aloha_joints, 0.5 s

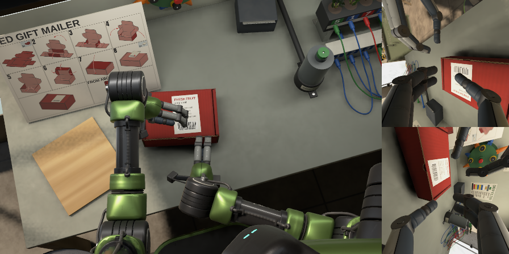R joints -57 -14 106 -21 -89 75, 388 -39 958, 82 -30 -48, 48 -10 87, 30, tips 0 -24 145, 12 23 147, -12 23 146. L joints -15 10 90 4 -100 -97, 473 12 976, -26 -65 -72, 27 67 -69, 33, tips 0 27 146, 12 -23 146, -12 -23 147. Torso joints 787. Base. Camera 88 78 2168, 29 -8 -95, -27 -96 0
[-0.253, 0.168, 1.572, 0.071, -1.744, -1.688, 0.26, 0.000, 0.027, 0.146, 0.012, -0.023, 0.146, -0.012, -0.023, 0.147, -0.994, -0.246, 1.844, -0.369, -1.557, 1.300, 0.23, 0.000, -0.024, 0.145, 0.012, 0.023, 0.147, -0.012, 0.023, 0.146, 0.787, 0.000, 0.000, 0.000]

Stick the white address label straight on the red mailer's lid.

[-0.162, 0.148, 1.639, 0.072, -1.800, -1.779, 0.31, 0.000, 0.029, 0.146, 0.012, -0.028, 0.146, -0.012, -0.028, 0.147, -0.993, -0.246, 1.843, -0.369, -1.555, 1.300, 0.24, 0.000, -0.024, 0.145, 0.012, 0.023, 0.147, -0.012, 0.023, 0.146, 0.787, 0.000, 0.000, 0.000]
